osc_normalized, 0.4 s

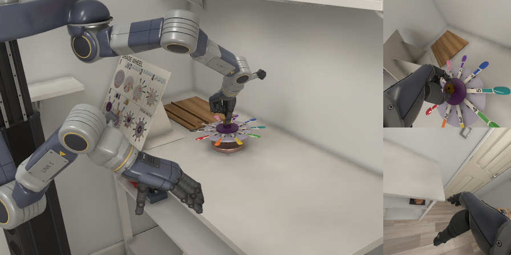R 568 -68 1009, 1 13 -99, 77 63 9, 96, tips 15 -12 123, 21 106 124, 4 106 125, -13 107 122, -28 104 102. L 301 559 902, 0 0 -100, 89 -46 0, 6, tips 5 -32 125, 27 -63 126, 7 -44 70, -10 -42 62, -22 -41 56. Base. Camera 1067 -600 1496, -57 71 -41, 80 60 -7

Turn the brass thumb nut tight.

[0.000, 0.000, 0.000, 0.000, 0.000, 0.000, -1.00, 0.000, 0.000, 0.000, 0.000, 0.000, 0.000, 0.000, 0.000, 0.000, 0.000, 0.000, 0.000, 0.000, 0.000, 0.000, 0.000, 0.000, 0.000, 0.000, 0.000, 0.000, 0.86, -0.063, 0.075, 0.012, 0.047, -0.070, 0.019, 0.000, 0.000, 0.000, 0.000, 0.000, 0.000, 0.000, 0.000, 0.000, 0.000, 0.000, 0.000]
